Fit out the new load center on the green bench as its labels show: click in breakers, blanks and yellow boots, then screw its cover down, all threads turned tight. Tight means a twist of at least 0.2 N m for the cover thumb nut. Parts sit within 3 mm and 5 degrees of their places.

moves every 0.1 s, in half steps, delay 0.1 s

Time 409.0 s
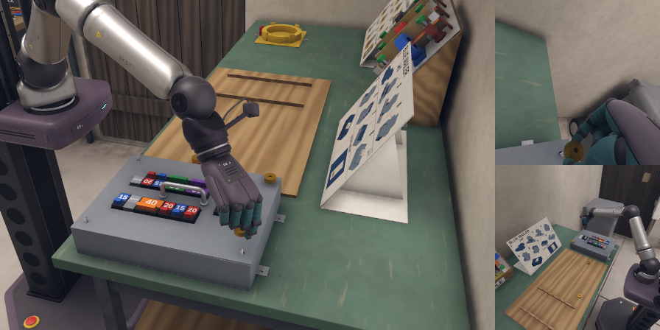C534 R501638400500600500559500419011t515529624i515564626m507546563r490543555l478542551e416556473

hold
R499498502500502500500
R499498502
hold
hold
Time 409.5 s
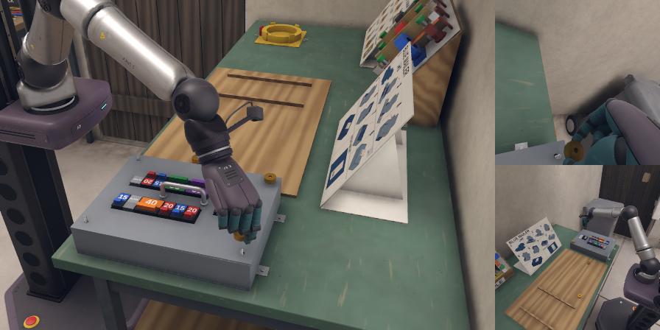C534 R501638399500600499556500417011t515529624i515564626m507546563r490543555l478542551e418557473

R499500502t502516496i502484495
R498502504t502517495i502483494
R498506504i503482494
R498510504t502517495
R499512502501500498500
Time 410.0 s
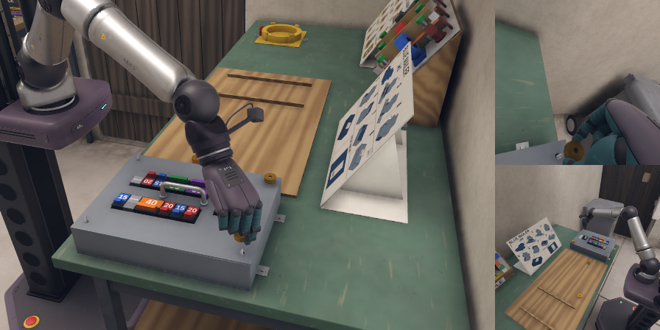C534 R501639399500600499556500417010t516529624i515563625m507546563r490543555l478542551e418557473

R499512502
R499510502
R498508504
R498510504
R499510502
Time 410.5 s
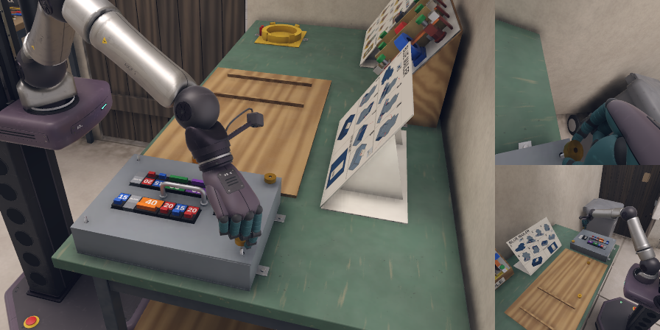C534 R501642399500600500556500417010t516529624i515563625m507546563r490543555l478542551e419558472

R499510502
R497508501
R497508501
R497508501
R499510502502500501500
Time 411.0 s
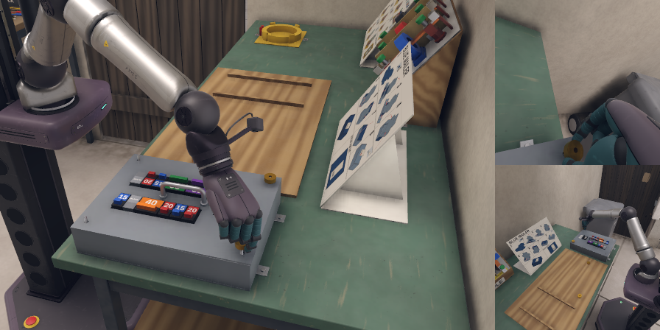C534 R501644399500600500556500417010t516529624i515563625m507546563r490543555l478542551e419558472

R499510502
R499512502
R499510502
hold
hold
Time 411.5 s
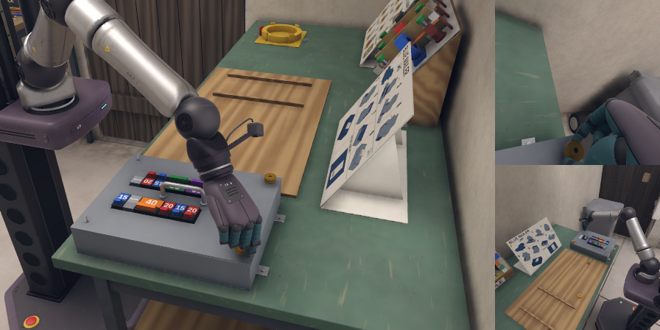C534 R501647399500600501556501417011t516529624i515563625m507546563r490543555l478542551e420560471

R498498504
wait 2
Rt501516495i502484495m500500501
Rt500502499i500499499m500500502r500499501l500500501
Rt500495500i500505500r500499502l500499502
Rt496496500i504504500m500500503r500499503
Rt491499500i510500500l501499502
Rt486504500i513496500m500500502r500500502l501500502
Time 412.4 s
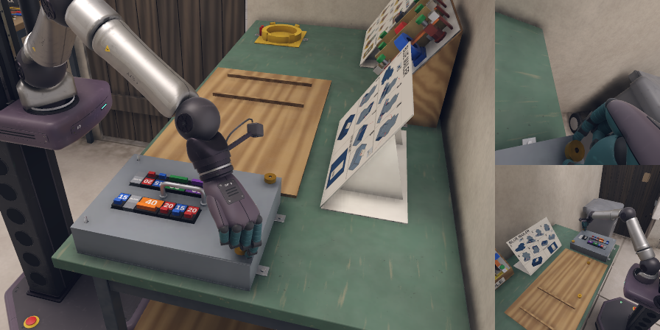C534 R501647399500600501556501417016t515526624i516567625m507545565r490541557l478541552e420559472

Rt487507500i512493500m500500502
Rt494509500i505492499r500500501
Rt505513499i497488497r500500501l500500501
Rt512516498i492484495
Rt516512498m500500501r500500501
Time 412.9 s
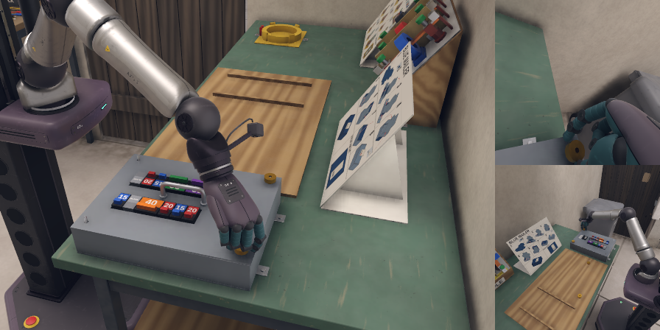C534 R501647399500600501556501417003t500534624i529558624m507545568r490541560l478541554e420559472

Ri494488496
Rt515512497
Rt514514496i494487494
Rt514515495i494486493r500500501l501500501
Rt514517494i493486493
